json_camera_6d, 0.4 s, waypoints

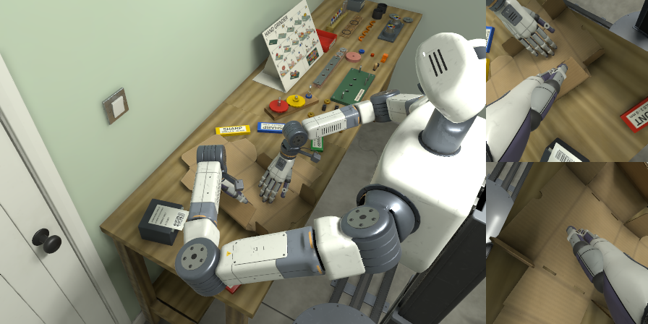R 160 75 1450, 24 43 87, -67 73 -18, 30, tips 55 104 74, 27 144 96, 4 154 101, -17 145 98, -40 123 85. L -72 144 1206, -34 83 44, -63 15 -76, 27, tips 55 -104 74, 26 -143 98, 4 -150 106, -18 -145 97, -40 -121 88. Base. Camera 1136, 2 -68 -73
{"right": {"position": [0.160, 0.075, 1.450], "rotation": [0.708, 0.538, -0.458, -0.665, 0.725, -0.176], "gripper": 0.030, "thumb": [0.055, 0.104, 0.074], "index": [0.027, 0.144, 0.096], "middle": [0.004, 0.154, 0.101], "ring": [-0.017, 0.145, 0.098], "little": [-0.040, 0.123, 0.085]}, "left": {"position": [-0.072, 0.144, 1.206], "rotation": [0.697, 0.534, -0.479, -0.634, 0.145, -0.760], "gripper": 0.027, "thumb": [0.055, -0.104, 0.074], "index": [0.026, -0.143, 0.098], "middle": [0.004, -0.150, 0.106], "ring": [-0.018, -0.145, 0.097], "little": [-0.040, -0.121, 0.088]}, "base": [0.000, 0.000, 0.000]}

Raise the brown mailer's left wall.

{"right": {"position": [0.166, 0.083, 1.465], "rotation": [0.702, 0.527, -0.479, -0.633, 0.770, -0.080], "gripper": 0.014, "thumb": [0.055, 0.104, 0.074], "index": [0.027, 0.144, 0.097], "middle": [0.000, 0.134, 0.119], "ring": [-0.018, 0.145, 0.097], "little": [-0.040, 0.122, 0.085]}, "left": {"position": [-0.095, 0.160, 1.161], "rotation": [0.709, 0.519, -0.478, -0.669, 0.280, -0.688], "gripper": 0.026, "thumb": [0.055, -0.104, 0.074], "index": [0.027, -0.143, 0.097], "middle": [0.004, -0.152, 0.104], "ring": [-0.018, -0.145, 0.097], "little": [-0.040, -0.123, 0.085]}, "base": [0.000, 0.000, 0.000]}
